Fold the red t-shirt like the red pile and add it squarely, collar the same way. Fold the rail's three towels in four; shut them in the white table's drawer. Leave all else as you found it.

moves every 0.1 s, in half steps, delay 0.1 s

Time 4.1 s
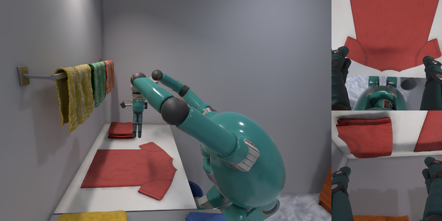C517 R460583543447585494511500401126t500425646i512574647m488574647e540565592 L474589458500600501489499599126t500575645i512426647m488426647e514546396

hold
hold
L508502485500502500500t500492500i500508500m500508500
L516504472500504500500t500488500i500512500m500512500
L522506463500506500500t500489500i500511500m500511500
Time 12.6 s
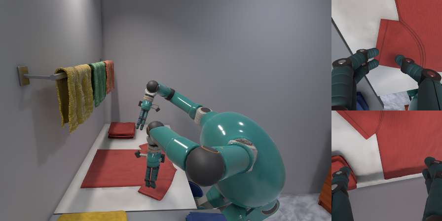C517 R471601503473595484509486401126t500425646i512574647m488574647e513569578 L498630414500600500523500597028t500523646i512478647m488478647e533565348

R509494489509498501500e497472484
R510494491508498504500e498478486
R508494491508498504500e498480488
R504494494507500502500e500478487
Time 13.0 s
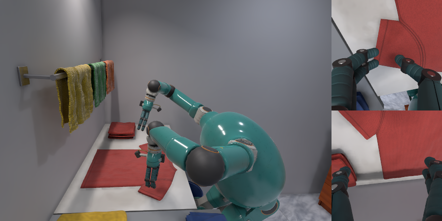C517 R473599500471595489511492401126t500425646i512574647m488574647e512563575 L498630414500600500523500597028t500523646i512478647m488478647e533565348

R505494496506500500500e501480491
R505496496504500501500e501482491
R503496497505500503500e502484493
R502496499e502488493
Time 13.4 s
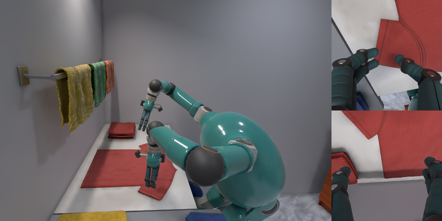C517 R474598499471595494512497401126t500425646i512574647m488574647e513558573 L498630414500600500523500597028t500523646i512478647m488478647e533565348

R502498499503500501500e501492496
R502498499503500501500e501494497
hold
hold
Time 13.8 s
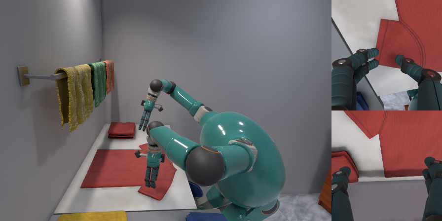C517 R475598499469595496512500401126t500425646i512574647m488574647e513556572 L498630414500600500523500597028t500523646i512478647m488478647e533565348

hold
hold
R492504488t500507500i500493500m500493500
R485508473499500503500t500512500i500488500m500488500
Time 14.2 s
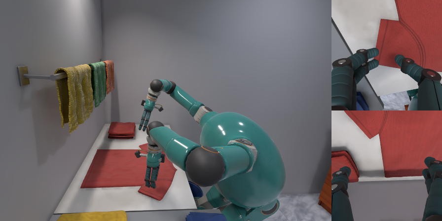C517 R475598499469595496512500401126t500425646i512573647m488573647e513556572 L498630414500600500523500597028t500523646i512478647m488478647e533565348

R480510466t500511500i500489500m500489500
R480510466499500503500t500509499i500490499m500490499
R480512465497500503500t500507500i500489500m500489500
R477512463t500506500i500489500m500489500
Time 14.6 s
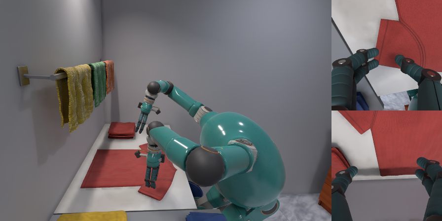C517 R470600491468594495512499401102t500439646i512558647m488558647e508557566 L498630414500600500523500597028t500523646i512478647m488478647e533565348

R476514459497500503500t500506500i500488500m500488500
R475516456497500503500t500507500i500489500m500489500
R472516454497500503500t500507500i500489500m500489500e479500463
R470518453497498505500t500508500i500488500m500488500
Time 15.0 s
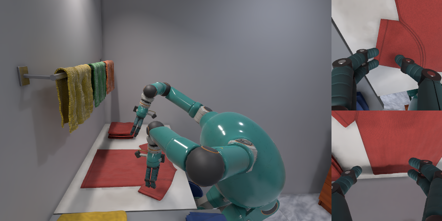C517 R465603482466594493512497401081t500447646i512545647m488545647e503558559 L498630414500600500523500597028t500523646i512478647m488478647e533565348

R468518449496498506500t500509500i500488500m500488500
R468522447495500504500t500509500i500488500m500488500
R465522444495500504500t500509500i500488500m500488500
R464524442497500505500t500510500i500488500m500488500
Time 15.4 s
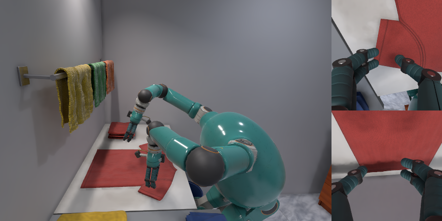C517 R458607471463593491512495401057t500457646i512531647m488531647e498559550 L498630414500600500523500597028t500523646i512478647m488478647e533565348

R464526442497500505500t500512500i500494500m500494500
R462526443496498506500t500512500i500495500m500495500e484510451
R460526444496498506500t500513500
R462526443496500506500t500506498i500493498m500493498
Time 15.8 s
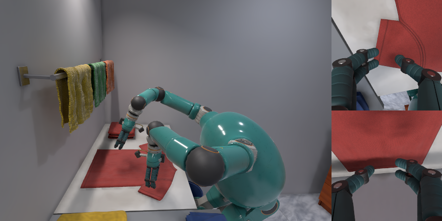C517 R449613458460591488513493401034t500471646i512522647m488522647e494562538 L498630414500600500523500597028t500523646i512478647m488478647e533565348

R462530443496500506500t500503500i500499500m500499500
R463528445t500502500i500501500m500501500
R464528449497500503500
R466526448t500502500
